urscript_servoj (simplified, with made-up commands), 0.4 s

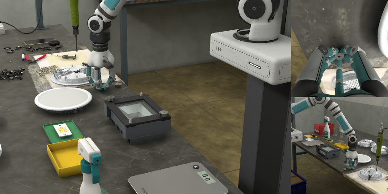R joints 51 52 92 0 36 10, 424 -444 16, 0 0 -100, 49 -87 0, 21, tips 0 -19 146, 17 -6 146, 10 15 146, -11 15 147, -17 -6 146. Torso joints 677. Camera 1080 1187 716, -42 -82 -39, -89 46 0
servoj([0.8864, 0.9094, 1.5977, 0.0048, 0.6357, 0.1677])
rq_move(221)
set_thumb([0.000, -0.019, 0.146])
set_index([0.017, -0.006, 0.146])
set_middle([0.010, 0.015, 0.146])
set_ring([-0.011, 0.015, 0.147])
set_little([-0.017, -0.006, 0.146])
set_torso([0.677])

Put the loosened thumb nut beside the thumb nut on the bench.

servoj([0.8862, 0.9111, 1.5976, 0.0051, 0.6338, 0.1655])
rq_move(219)
set_thumb([0.000, -0.020, 0.146])
set_index([0.018, -0.006, 0.146])
set_middle([0.010, 0.015, 0.145])
set_ring([-0.012, 0.016, 0.146])
set_little([-0.018, -0.006, 0.146])
